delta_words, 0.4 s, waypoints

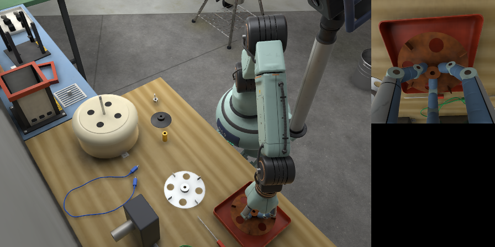R 248 899 394, 0 100 0, 8 0 -100, 22, tips 0 -20 146, 16 9 146, -17 9 146. Base. Camera 955, 3 77 64, 100 -4 0

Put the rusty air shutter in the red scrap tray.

R down 26 away 1 tipaway 0 close 15t500516493i484488491m517487490 B500500500
